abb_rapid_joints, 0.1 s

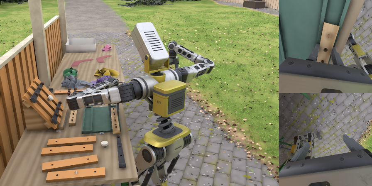R joints 104 91 -76 118 103 -114 29, 300 -410 202, 0 0 -100, 0 -100 0, 110. L joints 70 42 -77 133 77 -98 55, 306 120 38, 3 -2 -100, -55 -84 0, 39. Torso joints 376. Base. Camera -1021 1058 818, 70 -61 -37, -66 -75 1
T_ROB_R: MoveAbsJ [103.6,91.2,-76.1,117.5,103.3,-114.0,29.0], vmax, fine, tool0;
T_ROB_R: g_MoveTo 110.0;
T_ROB_L: MoveAbsJ [70.1,42.5,-77.3,132.9,77.1,-97.8,54.6], vmax, fine, tool0;
T_ROB_L: g_MoveTo 39.4;
Set_torso [376.3];
Set_base [0.0,0.0,0.0];

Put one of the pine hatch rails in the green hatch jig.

T_ROB_R: MoveAbsJ [103.6,91.1,-76.1,117.4,103.3,-114.0,29.0], vmax, fine, tool0;
T_ROB_L: MoveAbsJ [72.1,38.6,-78.4,126.7,77.6,-97.1,52.4], vmax, fine, tool0;
T_ROB_L: g_MoveTo 29.3;
